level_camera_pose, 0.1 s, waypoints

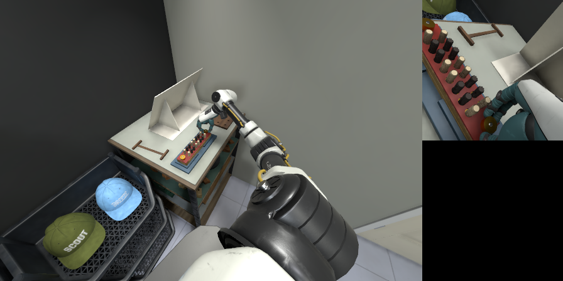R -23 537 595, 0 100 0, -100 0 4, 19, tips 15 29 125, 24 64 126, 6 64 125, -10 40 66, -22 39 60. Base. Head -46 45. Camera 603, 1 72 69, 100 -1 0
R494634399500600500400500504019t500500500i500500500m500500500r500500500l500500500 B500500500 E500500

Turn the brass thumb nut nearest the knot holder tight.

R495634399500600500404500527002t502517494i499491497m500492497r500500497l501500497 E505500
